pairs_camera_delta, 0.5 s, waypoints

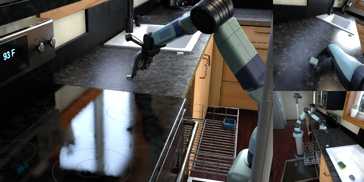R -13 -78 1664, -38 84 38, 5 -40 92, 20, tips 15 22 124, 15 71 125, 6 43 73, -10 40 65, -21 39 59. Camera 1469, 1 -93 -36

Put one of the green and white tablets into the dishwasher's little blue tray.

position x=-3 y=+7 z=+4 rotation rx=+0.0 ry=+0.0 rz=+0.1 grip=-5 thumb thumb_x=-1 thumb_y=+5 thumb_z=+0 index index_x=+0 index_y=-5 index_z=+0 middle middle_x=+0 middle_y=+0 middle_z=+0 ring ring_x=+0 ring_y=+0 ring_z=+1 little little_x=+0 little_y=+0 little_z=+1
